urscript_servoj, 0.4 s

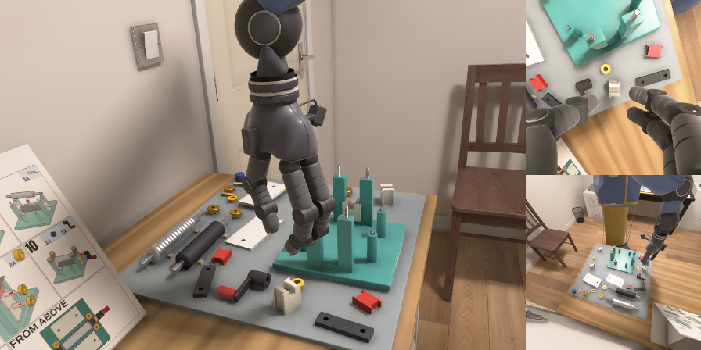R joints 112 5 -122 89 -60 23 44, 790 99 135, -1 0 -100, -65 76 1, 38, tips 0 -31 177, 15 30 178, -15 30 178. Torso joints 714. Camera 777 612 429, 7 -92 -38, -100 -4 -8
servoj([1.9572, 0.0857, -2.1338, 1.5612, -1.0478, 0.3946, 0.7671])
rq_move(191)
set_thumb([0.000, -0.031, 0.177])
set_index([0.015, 0.030, 0.178])
set_middle([-0.015, 0.030, 0.178])
set_torso([0.714])

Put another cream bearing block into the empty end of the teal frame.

servoj([1.8948, 0.0556, -2.1778, 1.5308, -0.9946, 0.3418, 0.6965])
